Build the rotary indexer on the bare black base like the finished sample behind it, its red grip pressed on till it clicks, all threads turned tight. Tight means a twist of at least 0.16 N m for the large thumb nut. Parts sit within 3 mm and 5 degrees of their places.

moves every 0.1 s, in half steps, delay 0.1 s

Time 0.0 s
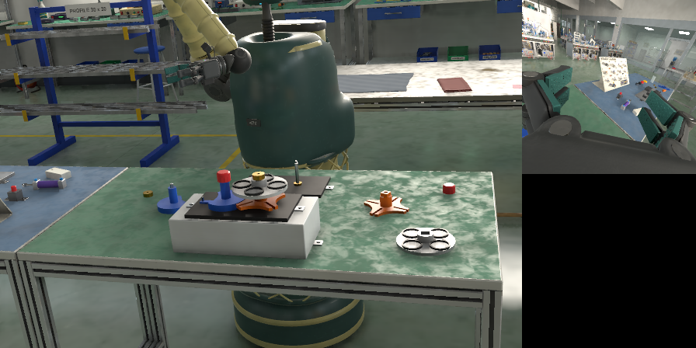C520 R423591754411506454455506589112e408509843

hold
B501500503
B502500512
B504500525
R503500497 B507500537
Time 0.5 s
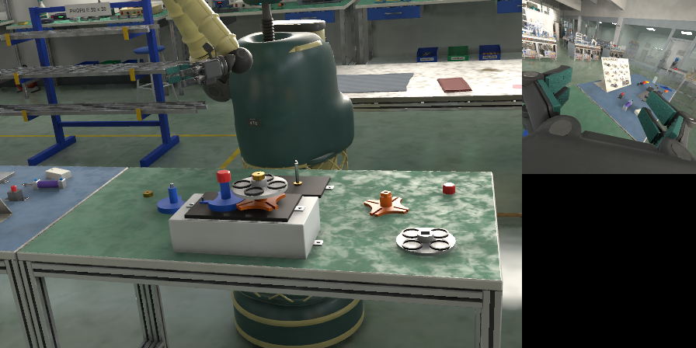C520 R425591752412506452452507588112e408509842

B509500548
B510501558
R503500500 B511501565
B512501571
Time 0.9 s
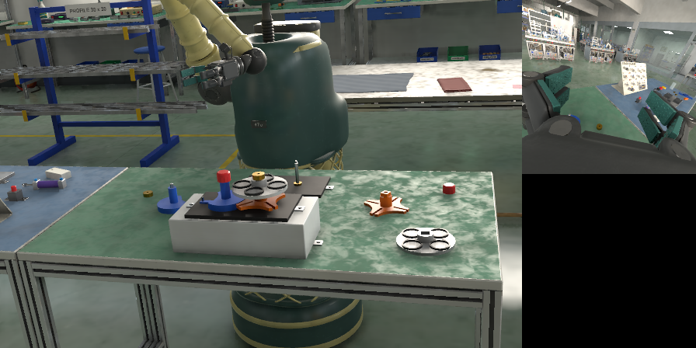C520 R443591737421506439439507579112e412509825

B513501575
R501500499 B514501577
B514501576
B513501573
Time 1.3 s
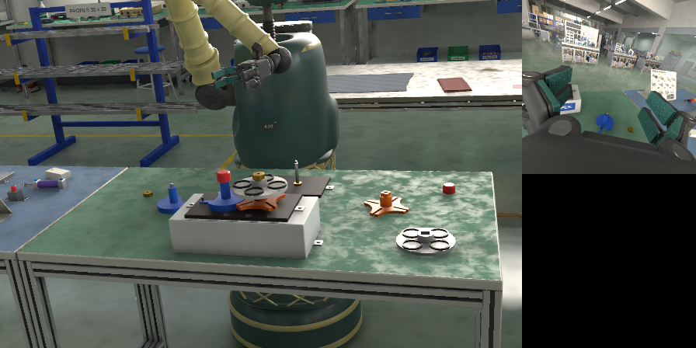C520 R473591721437506423423506564112e422509800

B512501568
B511501561
B510501553
B508500543
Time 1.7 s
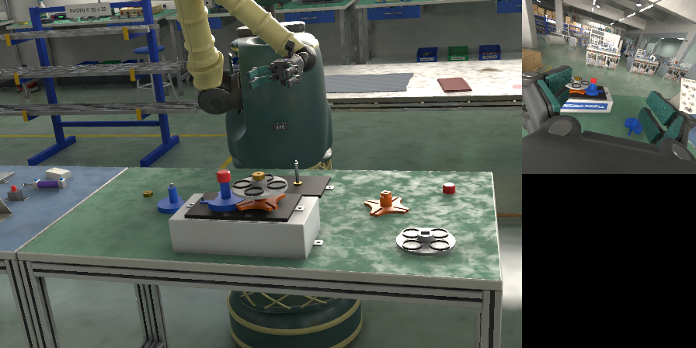C520 R501591713453506412412506547112e436509779

B506500531
R497498503 B503500520
hold
R496500502
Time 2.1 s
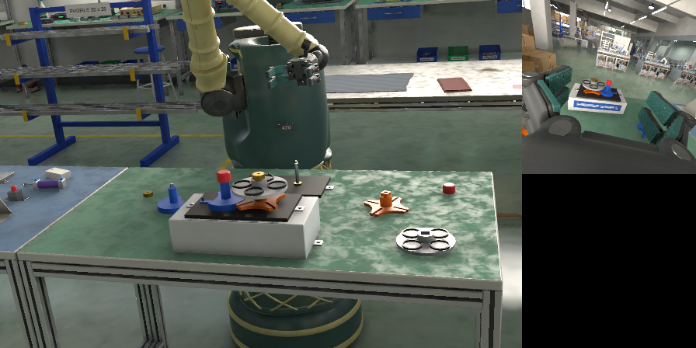C520 R513591711461506408408506540112e444509771

R497500500
hold
hold
hold
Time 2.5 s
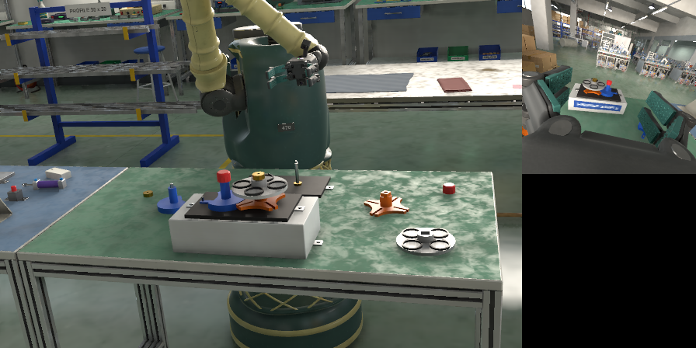C520 R512591711461506408408506540112e444509770

R476506494504506493460
R451516486509510484460
R429528480511514478460
R418538478514518475460
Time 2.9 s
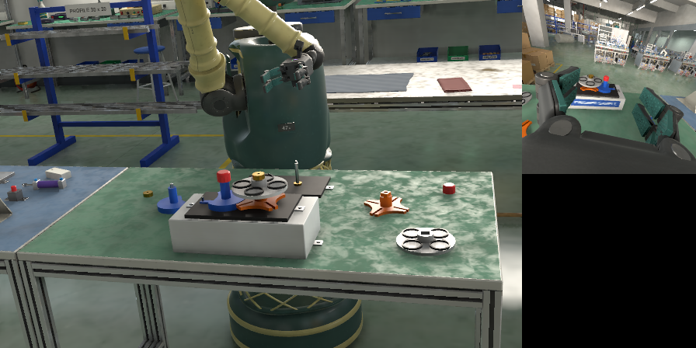C520 R505594709457513411411512544083e438510769

R415540478517518475500
R415540478518518473500
R414540480520518475500
R415540478521516476500
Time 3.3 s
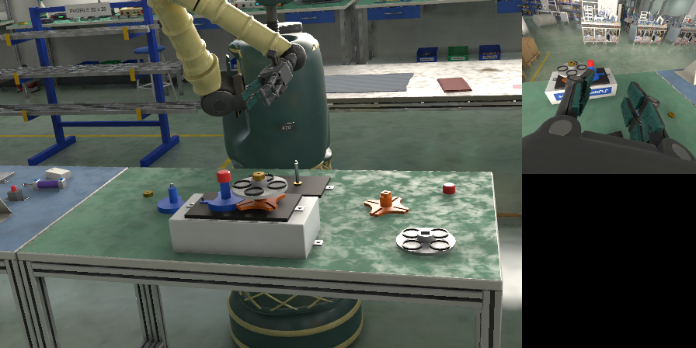C520 R486603704450534420422522558056e418517763

R418540478521516476500
R415540478523516475500
R415540478524514476500
R417540479526514477500e391568508
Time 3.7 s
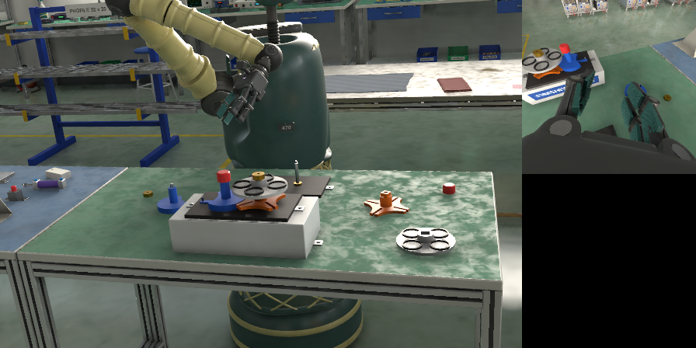C520 R468612699450556434434524571056e393528762

R419540479526514480500e397572510
R418540478526512480500
R418538478527510479500
R417536479527510479500
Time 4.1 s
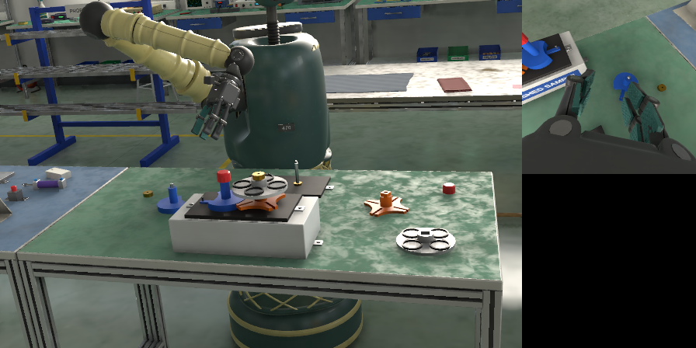C520 R449621694455575451444519581056e370544765

R419538479527510481500
R419540479529508483500
R422538479529506483500
R428536482526506483500
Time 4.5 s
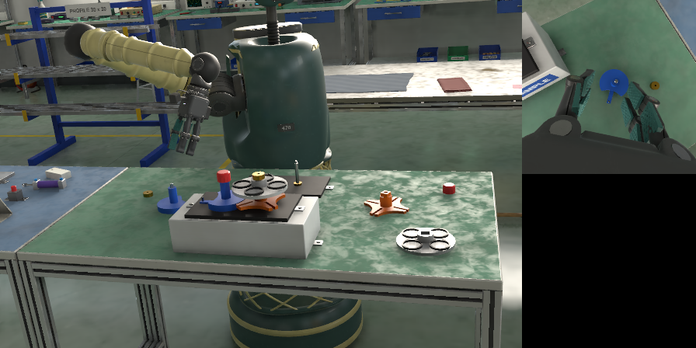C520 R431629690465589472452508587056e354560770

R448534486519504488500
R470528492511502494500e482532500
R489516498
R497504500501500501500
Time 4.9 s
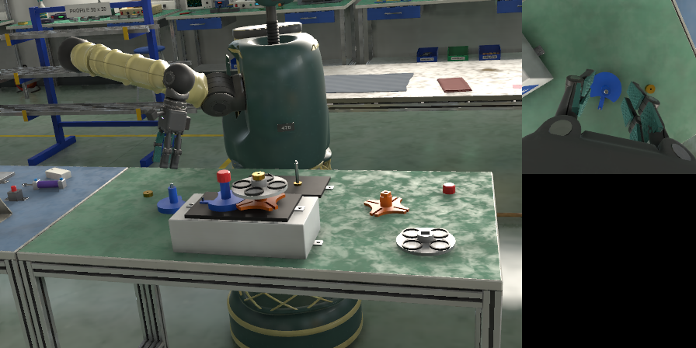C520 R421636687472595485454500589056e346570772

hold
R503498500
hold
hold
R503498500
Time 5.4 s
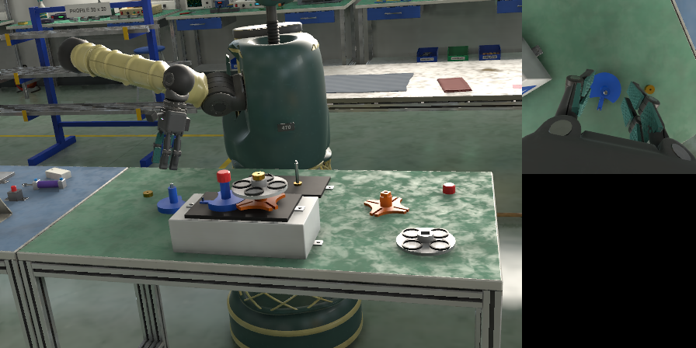C520 R421637687471595485454500589056e346570772

hold
hold
hold
R499522501
R499548501
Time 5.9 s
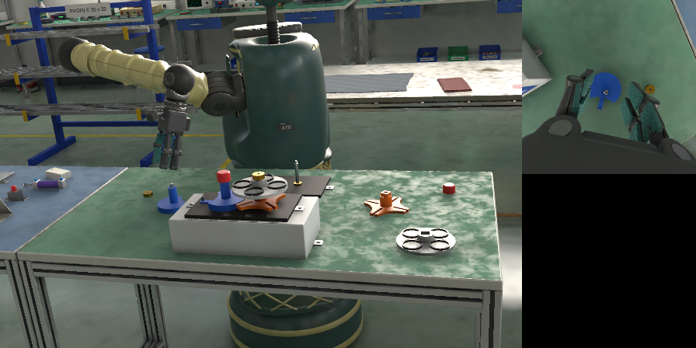C520 R421636687471595485454500589056e346570772

R497564500
R496568502
R497566503
R499560501
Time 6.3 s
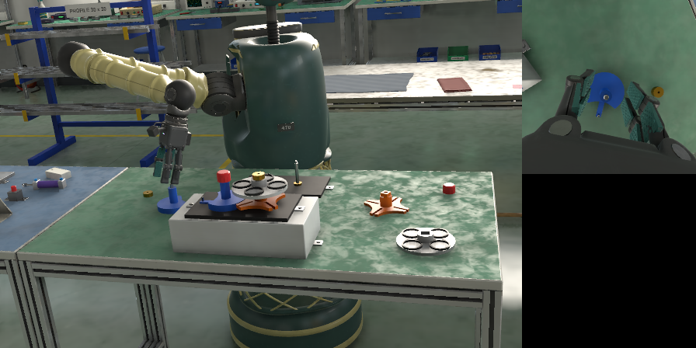C520 R420651687471595486454500589056e345575769

R501548499
R501538501e497518492
R501520501
R501506501
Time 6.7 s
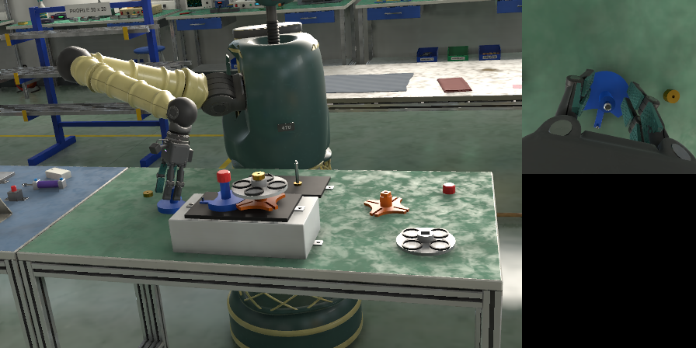C520 R420660687471595486454500589056e345577767

hold
hold
R501498501500502500460
R500500500500502500460
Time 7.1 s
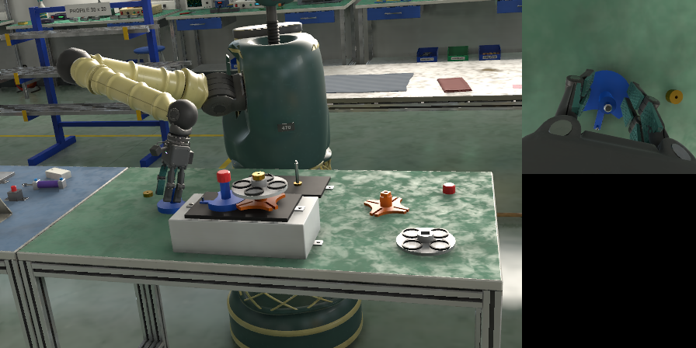C520 R420661687471595485454500589056e345578767

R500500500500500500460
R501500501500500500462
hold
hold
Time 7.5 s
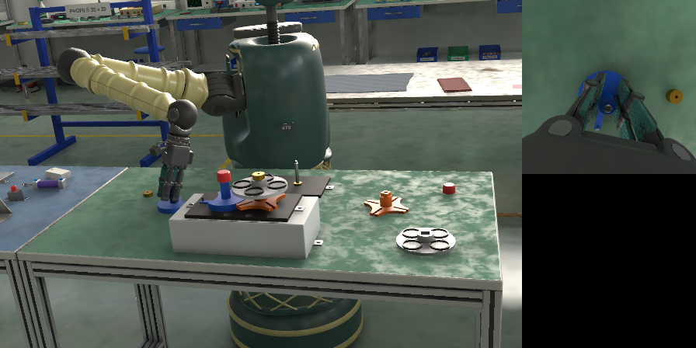C520 R420661687471595486455500589023e345578767

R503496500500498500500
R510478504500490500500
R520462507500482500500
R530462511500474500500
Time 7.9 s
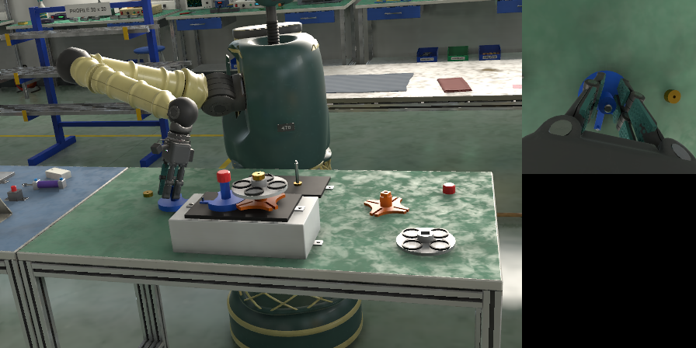C520 R422659687472595484450500587024e345578768

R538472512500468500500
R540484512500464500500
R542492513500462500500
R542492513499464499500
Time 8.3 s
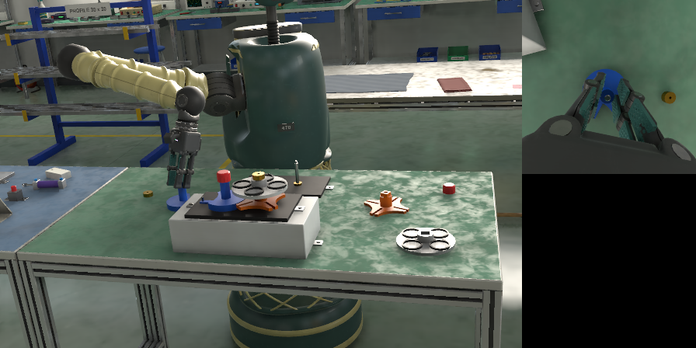C520 R429654690477595478431500572023e345575769

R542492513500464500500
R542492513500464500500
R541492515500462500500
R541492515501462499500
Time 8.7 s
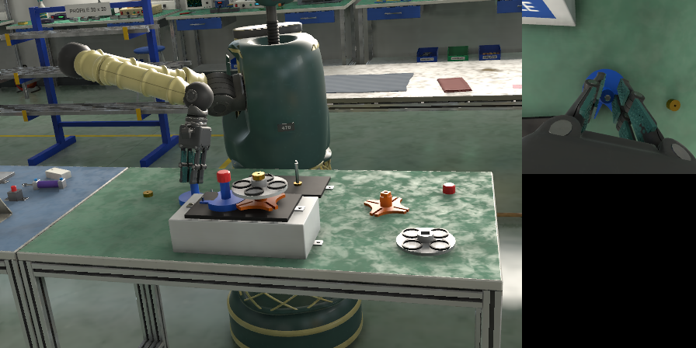C520 R439652693483595472413500550023e346574768

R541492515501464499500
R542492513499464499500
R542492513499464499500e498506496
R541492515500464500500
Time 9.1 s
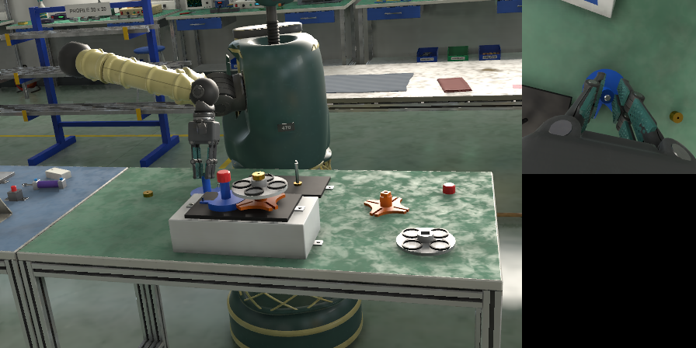C520 R447651696492595468403500524023e347573768

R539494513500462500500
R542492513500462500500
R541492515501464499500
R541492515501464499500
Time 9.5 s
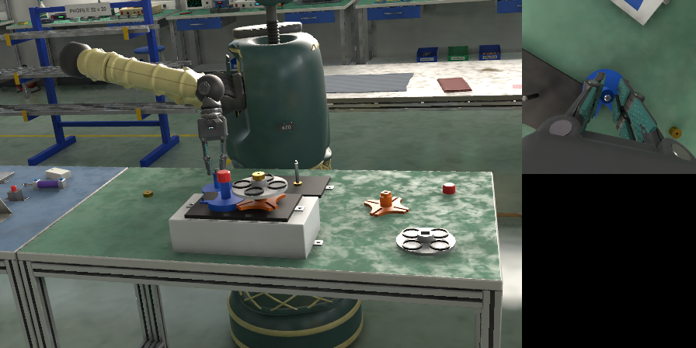C520 R457649699502595468400500492023e348573766

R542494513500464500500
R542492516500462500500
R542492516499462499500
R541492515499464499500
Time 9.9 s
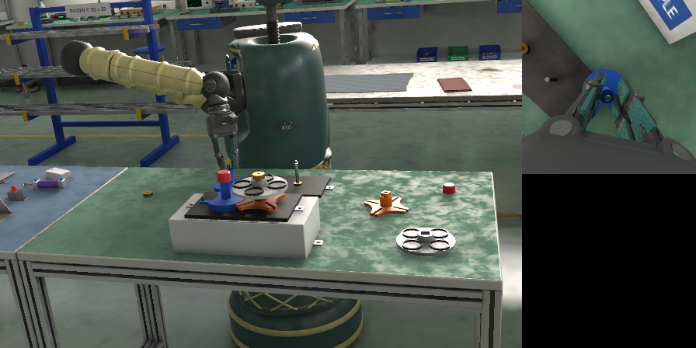C520 R465648702510595470405499468023e350572764

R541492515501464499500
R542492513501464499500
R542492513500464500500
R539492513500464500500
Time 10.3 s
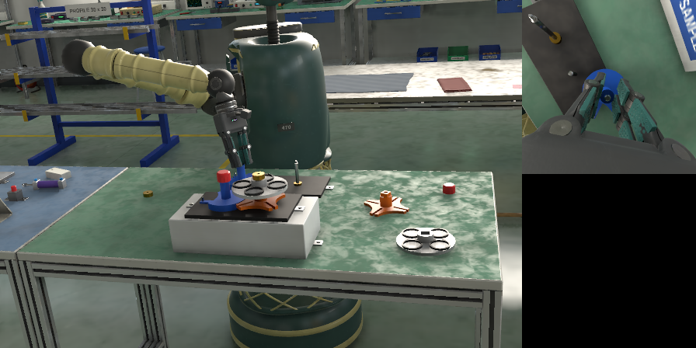C520 R474647705518595473418500443023e352571761

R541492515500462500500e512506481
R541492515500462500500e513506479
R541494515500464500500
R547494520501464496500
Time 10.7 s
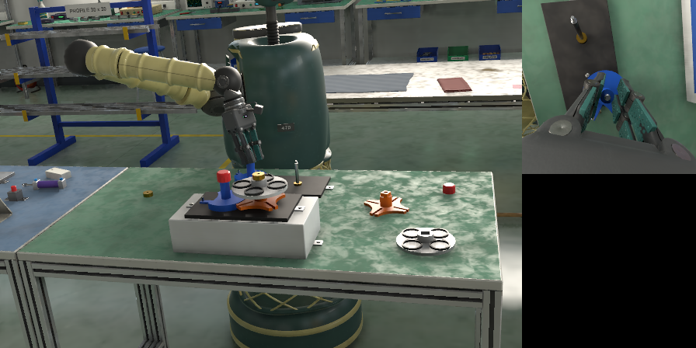C520 R482645708523595479437498423023e356570757

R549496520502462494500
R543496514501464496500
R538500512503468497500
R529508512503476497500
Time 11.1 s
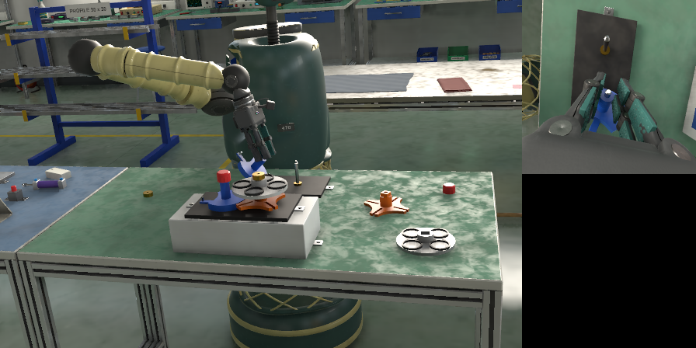C520 R491645711529595486460499408023e360570752

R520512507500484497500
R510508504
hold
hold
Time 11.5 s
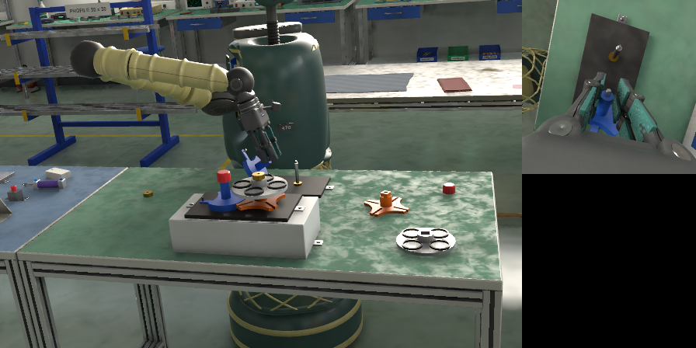C520 R494647713530595490470500405023e363571748

R495496503498496490500
R486494506495494482500
R478494507493492475500
R475496507493490472500
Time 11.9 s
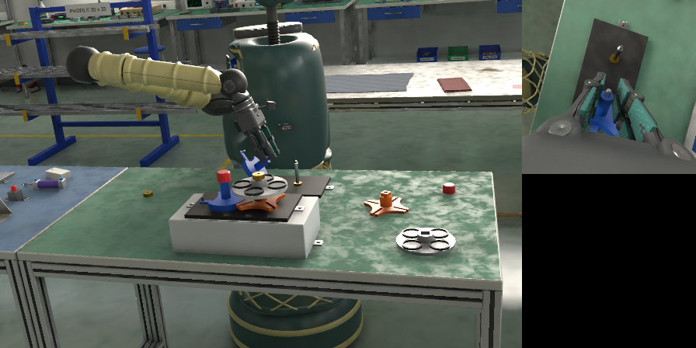C520 R493646713539591489473500404023e358575752

R476500506494490471500
R475500504494490471500
R475500504496488472500
R476502503496488472500
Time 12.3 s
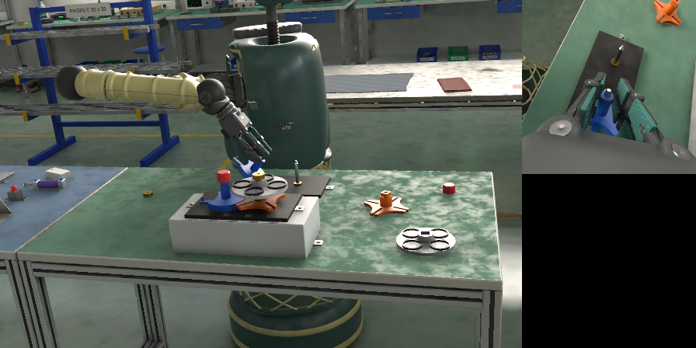C520 R487646715559580489481500402023e343590763

R477504501497490473500
R480504501499492477500
R482506502498496487500
R483508501498498496500
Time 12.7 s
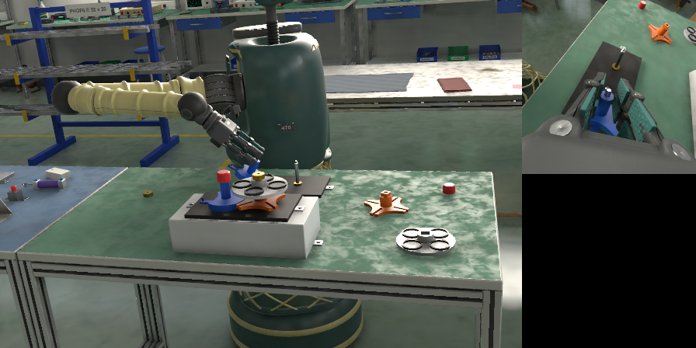C520 R482647715574567492488501401023e334604773

R483510501
R482512502
R482514502
R482516502
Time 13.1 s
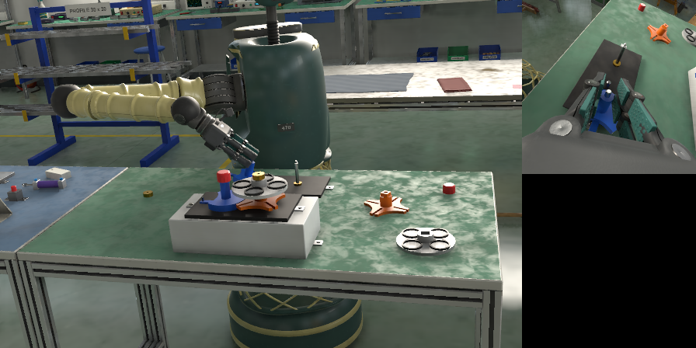C520 R478649715575566492489501401023e330609779

R483516501
R486516501
hold
R500506500
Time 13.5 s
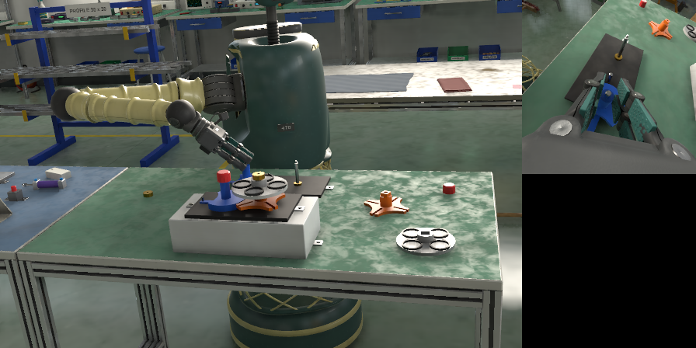C520 R474651716575566492489501401023e329611782

hold
hold
R503502500501500501523
R503500500
hold
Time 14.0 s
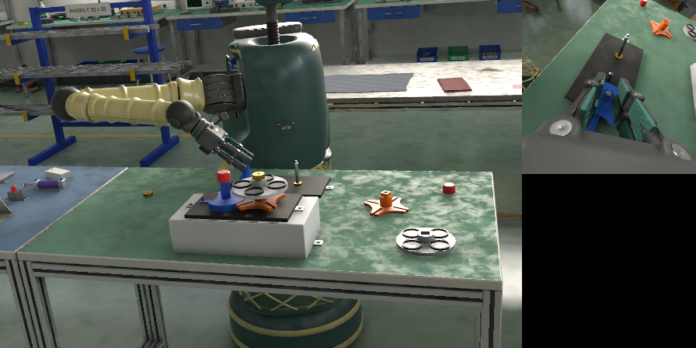C520 R474651716575566492489501401028e329612782

hold
hold
hold
hold
R503504500500502508500
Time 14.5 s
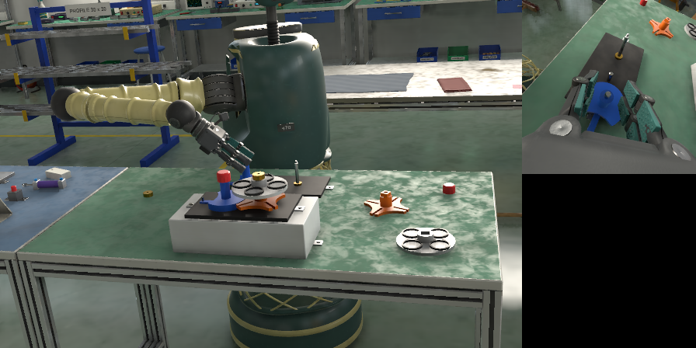C520 R474651716574566492489501401046e329611782

R506510500501504517500
R508514500503506524500
R511516499504508528500
R511518499506508532500
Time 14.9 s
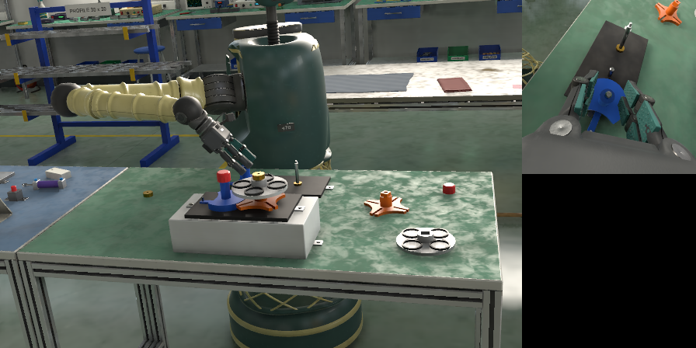C520 R475653715565576491485501401046e331607778

R510520498505508534500
R508518497505508531500
R508514500504508528500
R506510500503506521500
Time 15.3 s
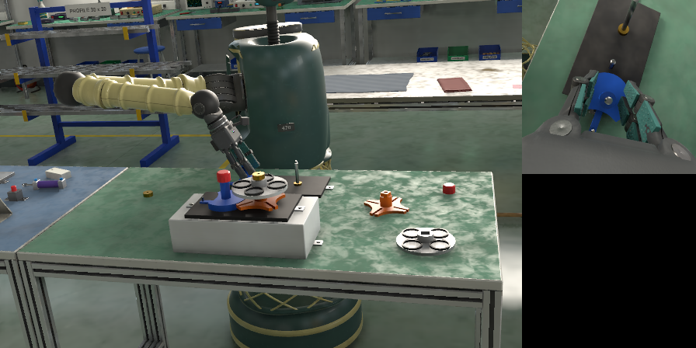C520 R477658715545589491479501402046e339596766

R504508501502502513500e523484475
R501504501502500507500
hold
hold
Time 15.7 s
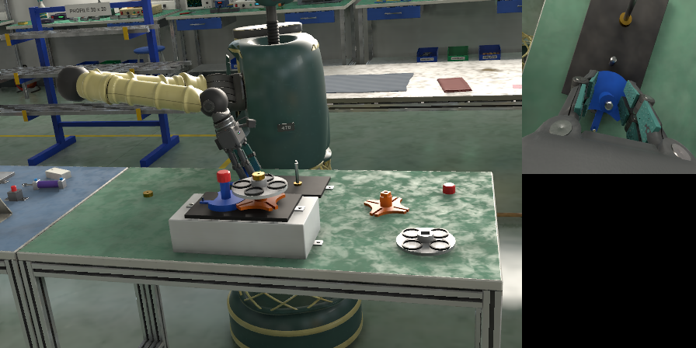C520 R478659715537593491477500403046e344591760

hold
hold
R503500500500500500460
R503500500500500500460
R500498500500500500460
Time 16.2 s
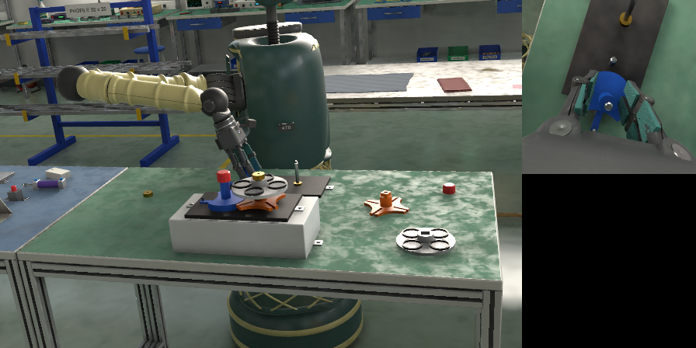C520 R478659715537593491477500403041e345590760

R500498500500500500468
hold
hold
R501496501
R501476501
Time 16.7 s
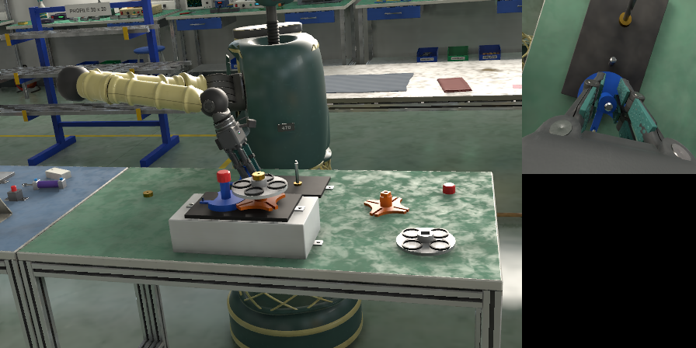C520 R478659715537593491477500403023e345590760

R506452500
R527436497
R548436494
R566458489500498500500
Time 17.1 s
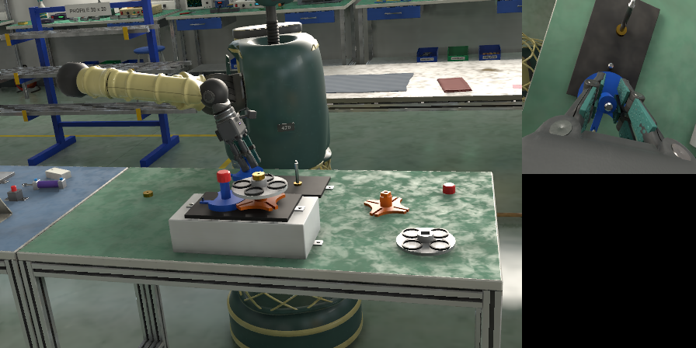C520 R480650715537593491477500403023e346586760

R572480489
R553504491
R528516496
R508514500
